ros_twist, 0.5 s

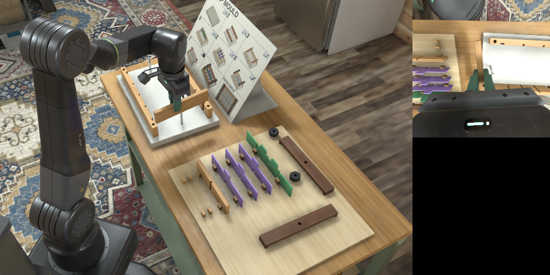R 486 -147 160, 0 0 -100, 64 77 0, 11. Base. Camera -395 -523 1084, 63 20 -75, 30 -96 -1

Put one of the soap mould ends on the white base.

twist: {linear: {x: 0.087, y: 0.059, z: -0.073}, angular: {x: -0.01, y: 0.01, z: -0.22}}
gripper: {position: 0.000}
cmd_vel: {linear: {x: 0.000, y: 0.000}, angular: {z: 0.000}}
